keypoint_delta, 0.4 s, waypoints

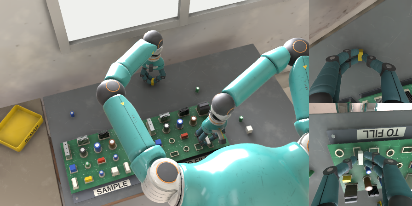R 205 1240 687, -8 100 2, -95 -7 -32, 16, tips 0 -17 146, 12 16 146, -12 16 147. L 0 1262 980, 0 100 0, 98 0 -22, 5, tips 0 11 144, 12 -11 146, -12 -11 146. Base. Camera 1289, 0 83 56, 100 -1 0

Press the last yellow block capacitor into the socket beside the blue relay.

R489498504504499488533504499t500508498i500495499m500493500 L500500500495500501505500499t500476487i500521489m500520490
